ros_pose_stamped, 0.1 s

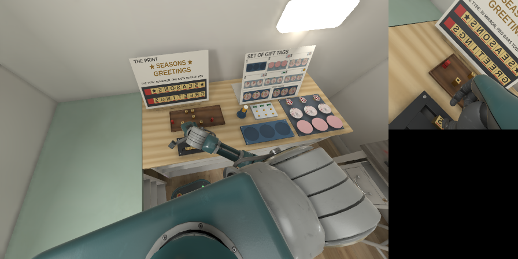R 387 -84 860, 0 -1 -100, 100 3 0, 13, tips 15 27 125, 15 67 126, 7 44 65, -10 42 58, -22 41 52. Base. Head -20 64. Camera 109 -24 1520, 41 -15 -90, -34 -94 0
pose: {position: {x: 0.3873, y: -0.0842, z: 0.8596}, orientation: {x: 0.698, y: 0.716, z: -0.005, w: 0.002}}
gripper: {position: 0.0133}
thumb: {thumb_x: 0.0151, thumb_y: 0.0272, thumb_z: 0.1249}
index: {index_x: 0.0154, index_y: 0.0674, index_z: 0.1255}
middle: {middle_x: 0.0069, middle_y: 0.0438, middle_z: 0.0646}
ring: {ring_x: -0.0098, ring_y: 0.0420, ring_z: 0.0578}
little: {little_x: -0.0220, little_y: 0.0411, little_z: 0.0521}
base: {forward: 0.0000, left: 0.0000, turn_left: 0.000}
head: {pan: -0.350, tilt: 1.118}

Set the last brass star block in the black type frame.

pose: {position: {x: 0.4133, y: -0.0851, z: 0.8633}, orientation: {x: 0.569, y: 0.822, z: -0.006, w: -0.003}}
gripper: {position: 0.0170}
thumb: {thumb_x: 0.0152, thumb_y: 0.0240, thumb_z: 0.1248}
index: {index_x: 0.0148, index_y: 0.0698, index_z: 0.1255}
middle: {middle_x: 0.0064, middle_y: 0.0429, middle_z: 0.0712}
ring: {ring_x: -0.0098, ring_y: 0.0412, ring_z: 0.0631}
little: {little_x: -0.0215, little_y: 0.0397, little_z: 0.0564}
